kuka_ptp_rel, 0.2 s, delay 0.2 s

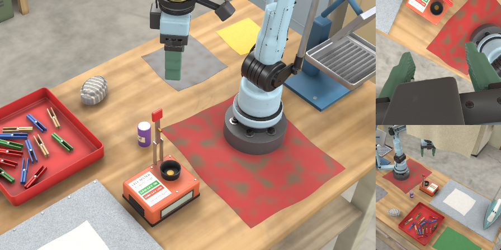R joints -46 -6 54 0 90 46, 192 201 390, 0 0 -100, 0 -100 0, 73. Camera 125 1108 1156, 3 -69 -72, -100 -8 4

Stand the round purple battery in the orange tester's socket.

PTP_REL {A1 5.94, A2 -4.77, A3 6.74, A4 -0.87, A5 -1.68, A6 -5.89}
GRIP(65.0)
